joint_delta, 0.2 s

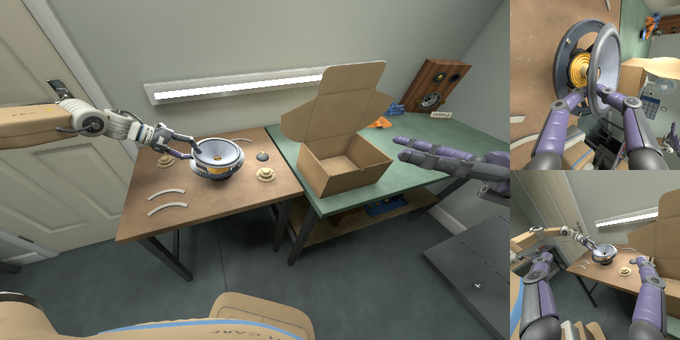R joints 26 57 10 136 -49 17 -159, 371 -173 354, 41 91 -7, 84 -41 -36, 126, tips 0 -74 146, 0 74 147. L joints 103 60 -119 80 -23 38 -111, 530 322 129, 38 -69 -61, 30 -54 79, 0, tips 0 6 146, 0 -7 146. Torso joints 412. Base. Head 12 45. Camera 109 17 522, 69 15 -71, 21 -98 0

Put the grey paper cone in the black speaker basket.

L489492500486507508495500t500491496i500513494 B500500500
